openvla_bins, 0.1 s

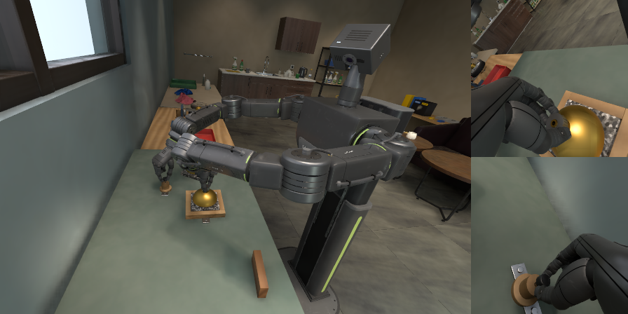R -264 79 785, -11 88 46, -67 27 -69, 4, tips 13 27 104, 14 50 105, 5 38 53, -9 36 47, -18 35 43. L -103 98 713, -11 88 47, -31 42 -85, 18, tips 21 -24 104, 20 -57 105, 4 -53 104, -8 -35 47, -18 -35 43. Base. Camera 512, 11 -88 -46

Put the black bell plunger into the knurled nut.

128 128 128 128 128 128 0 128 128 128 128 128 128 128 128 128 128 128 128 128 128 128 128 128 128 128 128 128 63 128 128 128 128 127 128 128 127 128 128 128 128 128 128 128 128 128 128
